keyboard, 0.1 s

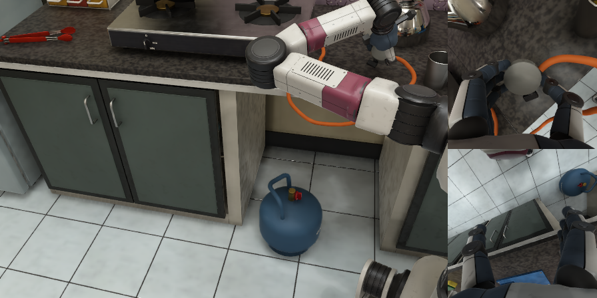R 634 595 789, 0 100 0, -81 0 58, 126, tips 0 -75 145, 23 74 147, 0 74 147, -23 74 147. L 432 642 1128, 29 80 52, 32 43 -85, 57, tips 0 38 145, 23 -28 146, 0 -37 146, -23 -29 147. Camera 1527, -4 66 75, 100 6 0

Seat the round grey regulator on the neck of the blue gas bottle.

L> a5 r6 s6 k2 e3 j1 x15
